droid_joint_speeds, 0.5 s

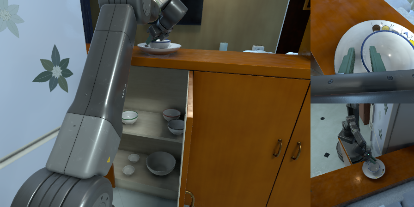R joints -45 49 29 42 66 -66, 559 613 516, -4 81 -58, 97 18 19, 28. Torso joints 232. Camera 72 -262 634, 46 78 -41, 86 -50 1

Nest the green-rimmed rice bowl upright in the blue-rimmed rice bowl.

[0.09, -0.17, 0.10, 0.02, 0.12, 0.00, 0.75, 0.000]
